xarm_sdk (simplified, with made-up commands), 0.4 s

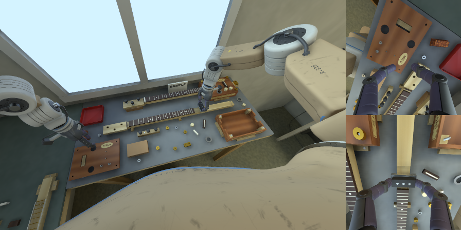R 460 -297 79, 0 0 -100, -100 1 0, 46, tips 0 -31 146, 0 31 146. L 361 308 131, 0 0 -100, 86 51 0, 34, tips 0 26 146, 0 -25 147. Base. Head -14 57. Camera 85 -16 646, 52 -13 -84, -25 -97 0
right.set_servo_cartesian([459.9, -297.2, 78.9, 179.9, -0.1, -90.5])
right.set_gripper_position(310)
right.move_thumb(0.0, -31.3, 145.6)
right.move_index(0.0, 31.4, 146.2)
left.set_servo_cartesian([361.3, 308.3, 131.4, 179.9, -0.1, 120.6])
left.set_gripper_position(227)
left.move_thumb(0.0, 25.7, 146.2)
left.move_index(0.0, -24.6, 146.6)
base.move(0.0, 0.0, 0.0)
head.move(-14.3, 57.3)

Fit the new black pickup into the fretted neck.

right.set_servo_cartesian([460.2, -311.5, 59.9, 180.0, 0.0, -90.6])
right.set_gripper_position(210)
right.move_thumb(0.0, -13.8, 140.8)
right.move_index(0.0, 6.3, 139.2)
left.set_servo_cartesian([361.3, 307.9, 131.5, 179.9, -0.1, 120.6])
left.set_gripper_position(230)
left.move_index(0.0, -24.7, 146.8)
base.move(0.2, 0.0, 0.0)
